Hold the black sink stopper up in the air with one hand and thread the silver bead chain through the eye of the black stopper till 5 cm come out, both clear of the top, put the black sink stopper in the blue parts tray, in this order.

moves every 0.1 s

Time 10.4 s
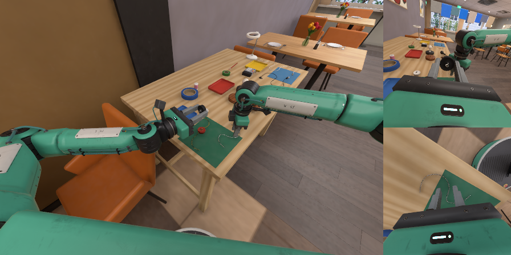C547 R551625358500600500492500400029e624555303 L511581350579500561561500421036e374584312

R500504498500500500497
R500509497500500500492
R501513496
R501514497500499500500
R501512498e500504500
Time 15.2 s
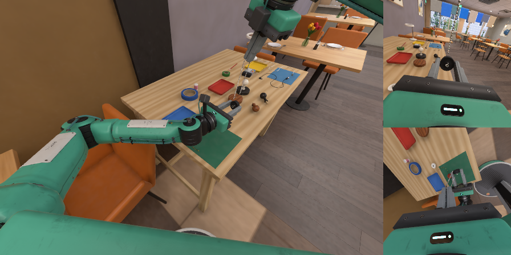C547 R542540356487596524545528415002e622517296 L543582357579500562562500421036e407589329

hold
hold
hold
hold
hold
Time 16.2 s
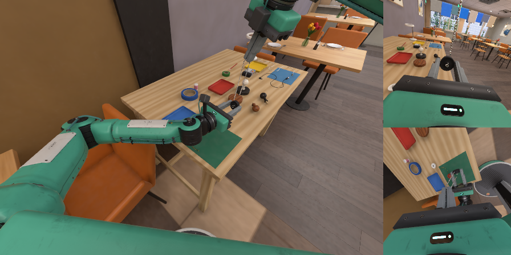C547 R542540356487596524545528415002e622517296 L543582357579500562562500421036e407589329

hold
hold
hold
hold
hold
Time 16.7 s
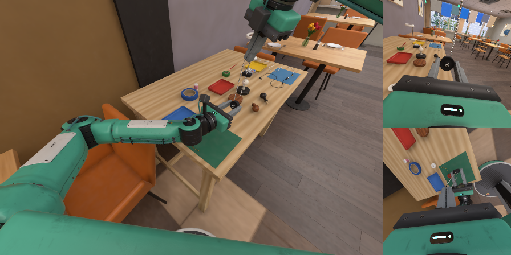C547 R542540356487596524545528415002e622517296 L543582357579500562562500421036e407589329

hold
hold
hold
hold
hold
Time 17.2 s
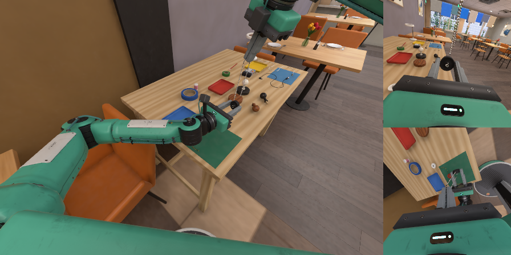C547 R542540356487596524545528415002e622517296 L543582357579500562562500421036e407589329

hold
hold
R500501499
R500502499
R500502499
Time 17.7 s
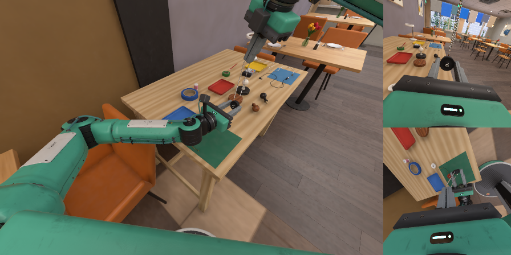C547 R542541356487596524545528415002e622518296 L543582357579500562562500421036e407589329

R499503499
R499505499 L499499498
R499505499
R500504499 L498499498
L496499497
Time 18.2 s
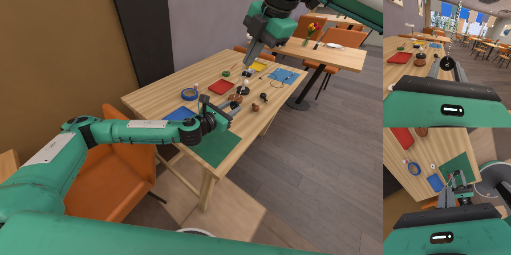C547 R542543356487596524545528415002e623519296 L542582357579500562562500421036e407590329

R499501498 L495499496
R498501498 L495499496
R499502499 L496499496
R500502499
R500501499 L499499498
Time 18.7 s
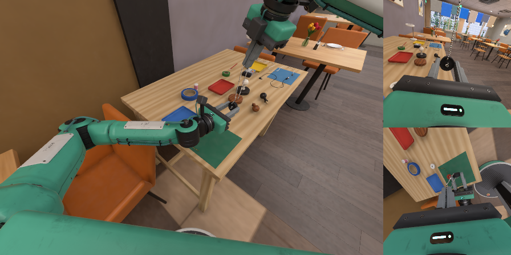C547 R542545356487596524545528415002e623520296 L541582356579500562562500421036e405590328

hold
hold
hold
hold
hold
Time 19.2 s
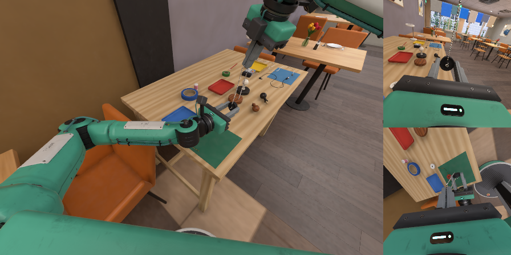C547 R542545356487596524545528415002e623520296 L540582355579500562562500421036e405590328

R499500498
hold
R499499499
hold
hold
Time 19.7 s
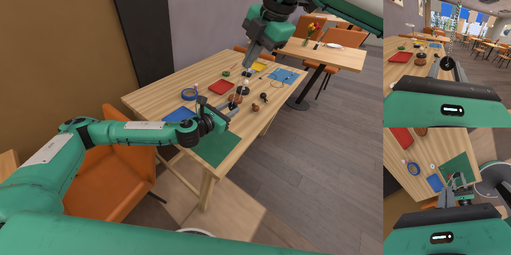C547 R542545356487596524545527415002e623520296 L541582355579500562562500421036e405590328

hold
hold
hold
hold
hold
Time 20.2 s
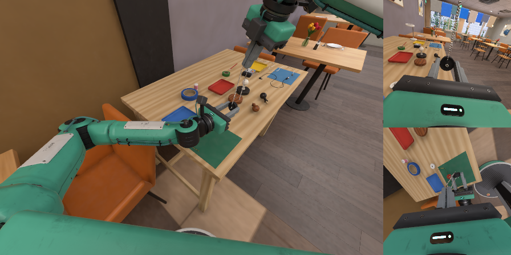C547 R542545356487596524545528415002e623520296 L541582355579500562562500421036e405590328

hold
hold
hold
hold
hold
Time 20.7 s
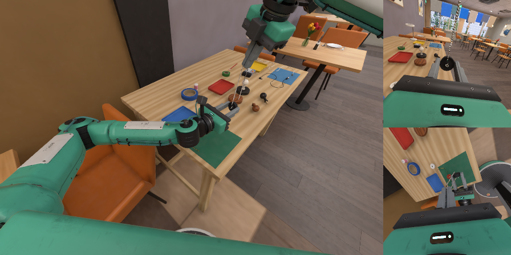C547 R542545356487596524545528415002e623520296 L541582355579500562562500421036e405590328

hold
hold
L499499500
hold
R499501499 L499499500
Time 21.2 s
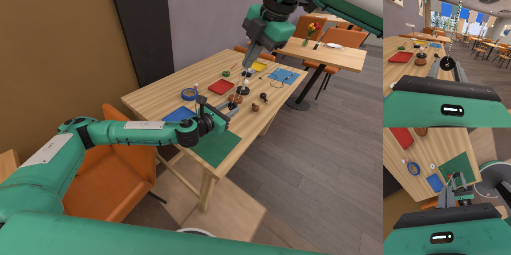C547 R542545356487596524545528415002e623520296 L540582356579500562562500421036e405590328

R499503499
R500504499
R500503499
R500503498
R500503498
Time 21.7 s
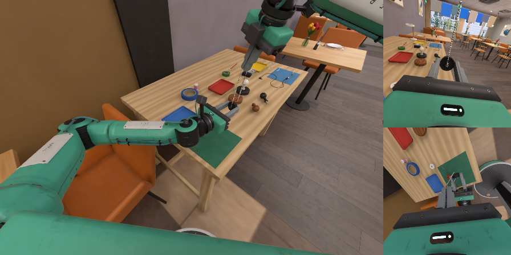C547 R542547356487596524545528415002e623521296 L540582356579500562562500421036e405590328

R500503499
R499503499
R499504499
R500504499
R500507499500498500500
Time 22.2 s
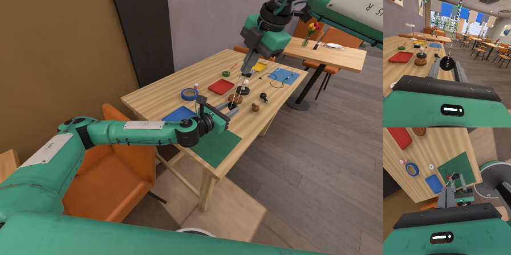C547 R542550356487596524545528415002e624522296 L540582356579500562562500421036e405590328

R499510499500497500500 L500499499
R499515499500497500500e503507500
R500519499500496500500e504508500 L500499500
R500522499500496500500
R499523500500496500500 L501499499
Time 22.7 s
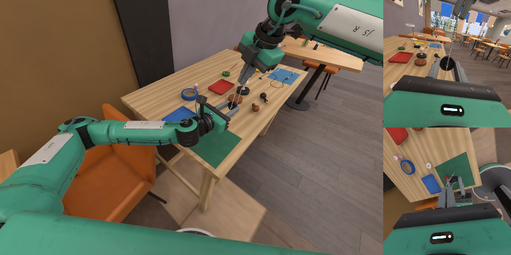C547 R542560356485596523551527418002e626526296 L540582356579500562562500421036e405590328

R499525500500496500500 L501500499
R499525499500496500500
R499522499501496500500 L500499500
R499518499501496500500
R500513499500496500500
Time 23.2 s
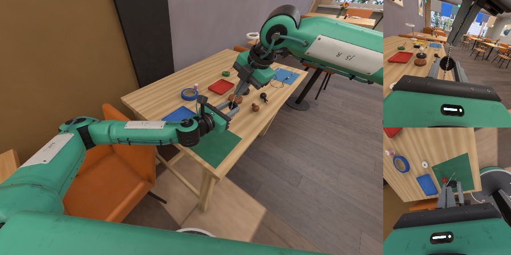C547 R542572357484596523557528423002e628533297 L541582356579500562562500421036e405590328

R499508499500497500500
R499503499500498500500 L500499500
R499500499
hold
hold
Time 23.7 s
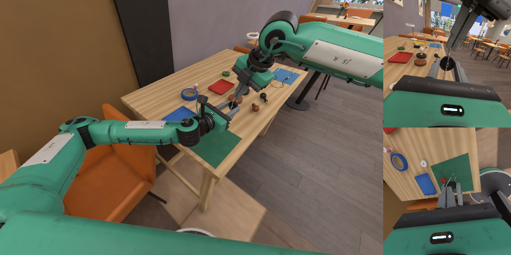C547 R541573357483596522559528424002e628535297 L541582356579500562562500421036e405590328

hold
hold
hold
hold
hold
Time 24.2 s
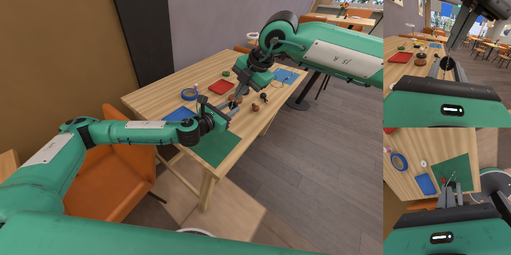C547 R541573357483596522559528424002e628535297 L541582356579500562562500421036e405590328

hold
R500499499500500500514
hold
hold
hold
hold
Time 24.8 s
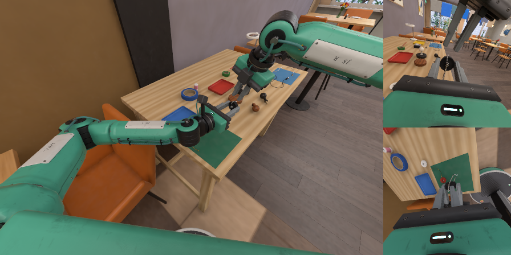C547 R542573357483596522559528424016e628535297 L541582357579500562562500421036e405590328

hold
R503495501 L499499498501501499500
R507491504500500500506
R516486504 L500499499
R527483503500500500507
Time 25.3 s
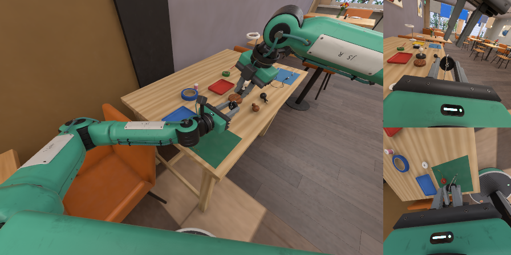C547 R545570358483596522559528424022e630534295 L541582356579499561561500421036e405591327

R539487495 L499499500499499502500e500493503
R547493487500500500506e528504470 L496499502498497503500e499487505
R551496482e530505465 L492499506496494505500
R550497482500500500505e529509464 L489499509493491507500
R545498483e524509467 L486499511491489509500
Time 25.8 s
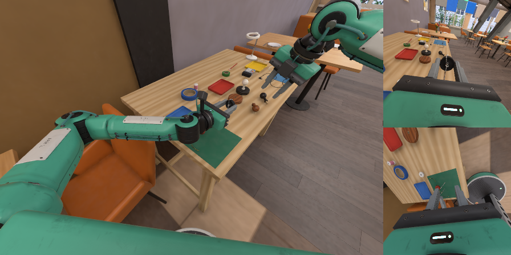C547 R569566352483596522559528424039e644536279 L538582359574509567567500426036e405583330

R539498486e519506471 L485499512490489510500
R528498490e512506481 L484499512490488509500
R517498493e507505489 L483499512489488509500
R507499496e503501495 L483500512489488508500
L483499512489488508500
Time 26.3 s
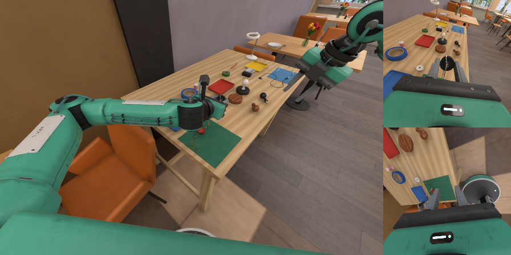C547 R583566348483596522559528424039e650538269 L530582366554534577582500442036e408571334

L483499511488488507500
L484499512487488506500
R499499499 L484499512487488506500
L483499511488488506500
L484499510488489505500
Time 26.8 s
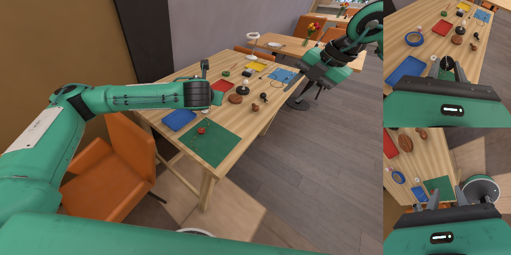C547 R583566348483596522559528424039e650538269 L522582373532557576592499462036e412564337

L484500511487489505500e508488503
L483499512487488504500e509487503
L483499511487488503500
L484499510486488503500
L484498510486488502500
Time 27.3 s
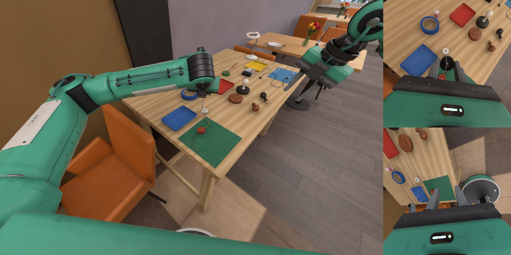C547 R583565348483596522559528424039e650538269 L513582379512576564598500483036e416558338

L484498510487488501500
L484499510487488501500
L484499510486489500500
L484499511486489500500
L484499511487488499500
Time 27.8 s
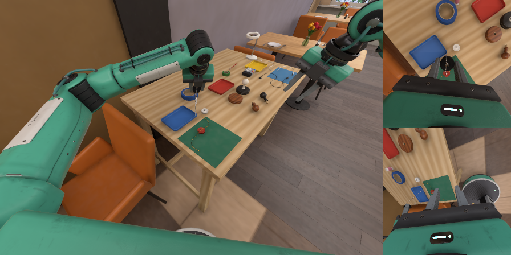C547 R583565348483596522559528424039e650538269 L506582386499590543600499504036e419557339

L484499510487488499500
L484499510486488498500e506497501
L485499510487488497500e503490501
Re499500502 L485498510487489497500e502487500
Re499501502 L484498510487489496500e504492501
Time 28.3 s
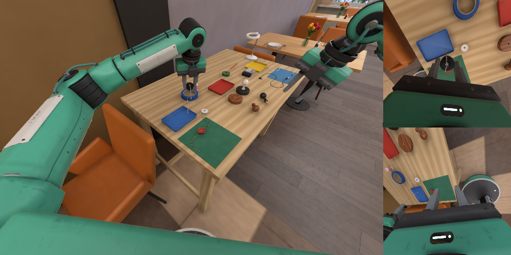C547 R583566348483596522559528424039e650538268 L498582392495598518597500526036e421554339

L485498510488489496500e503492500
L487499509490490496500e504490501
L490498506493493497500e504493501
L494499503496496498500e503500500
L497499501498498499500e503501500
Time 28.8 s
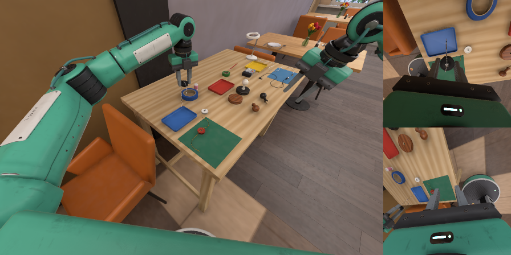C547 R583566348483596522559528424039e650538268 L493582396500600501591500541036e422550339

Le502499500
hold
hold
hold
hold
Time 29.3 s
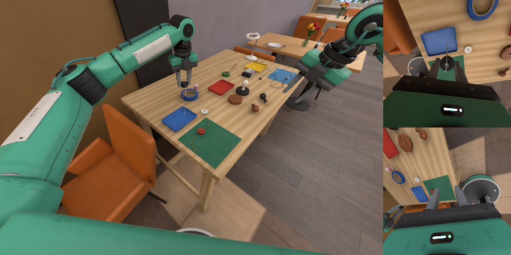C547 R583567348483596522559528424039e650539268 L492583396500600500591500541036e422551339

L499498499
R499498500
hold
hold
hold
